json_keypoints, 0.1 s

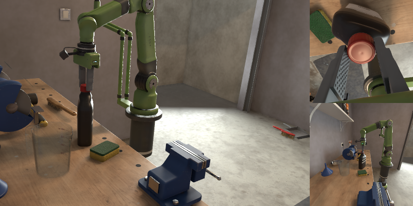R 309 43 212, 0 0 -100, 9 -100 0, 38. Camera 796 1043 551, -60 -73 -32, -79 61 9
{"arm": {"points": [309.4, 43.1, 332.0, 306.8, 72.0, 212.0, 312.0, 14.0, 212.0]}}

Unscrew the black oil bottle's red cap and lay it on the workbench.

{"arm": {"points": [309.4, 43.0, 320.0, 307.5, 53.4, 200.0, 311.5, 32.6, 200.0]}}
